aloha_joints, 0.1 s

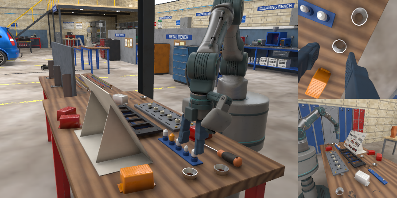R joints -34 49 74 0 57 34, 592 372 966, 0 0 -100, 0 100 0, 59. Torso joints 225. Base. Camera 1073 883 1301, -50 -83 -25, -86 51 1
[-0.585, 0.857, 1.287, -0.001, 0.990, 0.586, 0.66, 0.225, 0.000, 0.000, 0.000]

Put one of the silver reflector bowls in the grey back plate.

[-0.586, 0.854, 1.289, -0.001, 0.991, 0.587, 0.66, 0.201, 0.000, 0.000, 0.000]
